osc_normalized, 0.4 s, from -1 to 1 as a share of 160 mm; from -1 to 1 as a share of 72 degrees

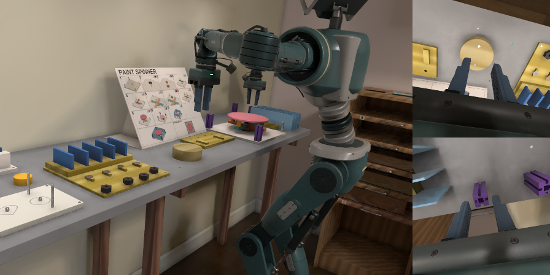R 535 -445 86, 0 0 -100, 100 3 0, 35. L 280 382 179, 0 0 -100, -1 100 0, 34. Base. Camera -394 1340 389, 54 -80 -25, -81 -58 10

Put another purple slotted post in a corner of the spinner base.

[0.000, -0.001, -0.204, 0.000, 0.000, -0.005, 0.37, 0.000, 0.000, 0.000, 0.000, 0.000, 0.000, 0.39, 0.000, 0.000, 0.000]
